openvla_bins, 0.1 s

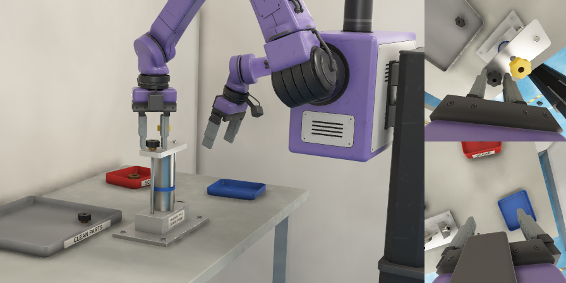R 18 -4 1910, -31 87 37, 56 -15 81, 94. L -131 3 1580, -3 98 19, 98 -1 18, 36. Base. Camera 1348, 3 -98 -19

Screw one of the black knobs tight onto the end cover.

128 128 128 128 128 128 255 128 128 128 128 128 128 1 128 128 128
